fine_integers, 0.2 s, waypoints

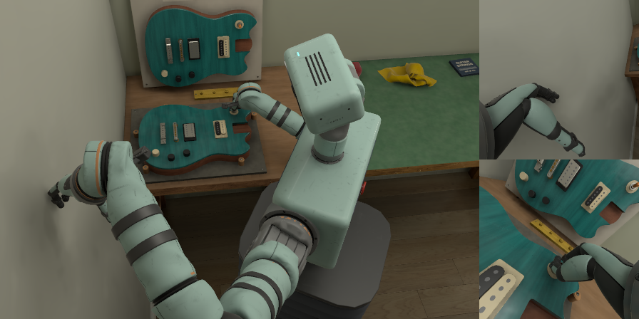R 399 -459 53, 15 4 -99, 46 -89 4, 0, tips 29 55 86, 17 35 54, 4 34 53. L 347 343 544, 0 0 -100, -100 0 0, 81, tips 13 10 103, 18 -89 104, 4 -90 105. Base. Camera -67 665 1223, 24 -60 -76, -92 -39 2
39861,-45883,5286,-30424,-7428,-2474,0,2945,5457,8560,1748,3499,5350,431,3379,5344,34747,34307,54387,22183,-22207,20,8060,1270,1035,10330,1783,-8906,10425,367,-8961,10549,0,0,0

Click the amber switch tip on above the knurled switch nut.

39841,-45834,7243,-30406,-7428,-2469,0,2867,5545,8555,1673,3502,5309,431,3381,5334,34716,34339,54377,22178,-22201,26,8060,1269,1035,10330,1783,-8906,10425,344,-8955,10524,16,7,2
